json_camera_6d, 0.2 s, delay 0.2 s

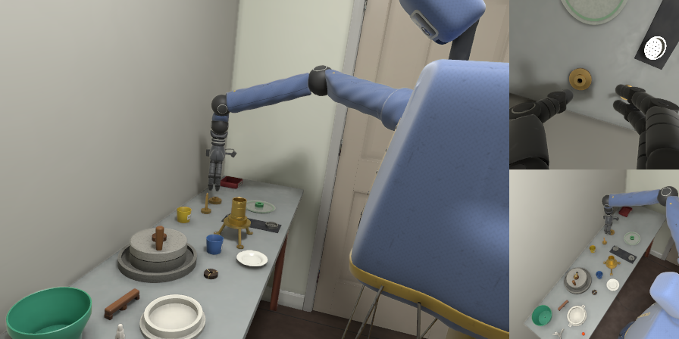R -181 61 1580, -11 97 24, 5 24 -97, 71, tips 0 -48 176, 15 46 178, -15 46 178. Base. Camera 579, 11 -96 -25
{"arm": {"position": [-0.181, 0.061, 1.580], "rotation": [0.993, 0.093, 0.071, 0.046, 0.244, -0.969], "gripper": 0.071, "thumb": [0.000, -0.048, 0.176], "index": [0.015, 0.046, 0.178], "middle": [-0.015, 0.046, 0.178]}, "base": [0.000, 0.000, 0.000]}

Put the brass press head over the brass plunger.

{"arm": {"position": [-0.181, 0.094, 1.625], "rotation": [0.985, 0.072, 0.155, 0.132, 0.257, -0.957], "gripper": 0.072, "thumb": [0.000, -0.048, 0.177], "index": [0.015, 0.046, 0.178], "middle": [-0.015, 0.047, 0.179]}, "base": [0.000, 0.000, 0.000]}
